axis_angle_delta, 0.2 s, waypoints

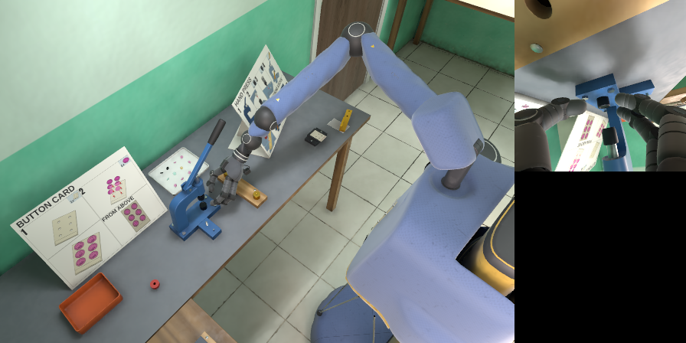R 707 273 53, 7 73 -68, -94 28 20, 46, tips 0 -32 159, 15 31 161, -15 40 176. Camera -38 702 1238, 47 -41 -78, -69 -73 -3

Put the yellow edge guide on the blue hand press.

position: -0.9 -5.1 1.3; rotation: -0.68 0.01 0.73 3.8; gripper: 5.0; thumb: 0.0 -0.3 0.0; index: 0.0 0.2 0.0; middle: 0.0 0.1 -0.7
